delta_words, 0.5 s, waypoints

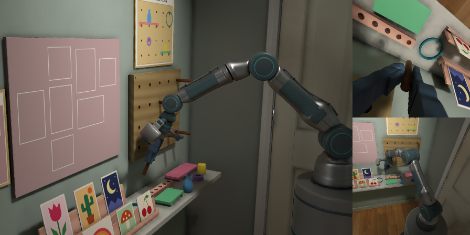R -99 483 1547, -36 93 -5, -19 -13 -97, 14. Base. Camera 665, 0 19 98, 100 -2 0

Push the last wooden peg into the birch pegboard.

R right 16 up 93 away 9 tipaway 7 cw 7 tipleft 32 close 14 B500500500
